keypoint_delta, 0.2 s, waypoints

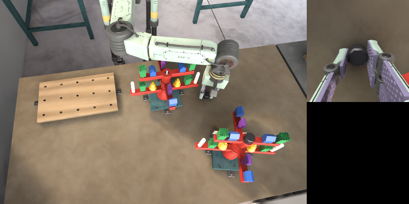R 241 751 427, 0 100 0, -97 0 26, 27. Camera 776, 2 89 46, 100 -2 0

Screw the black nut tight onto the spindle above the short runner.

R499479500474500506527500492
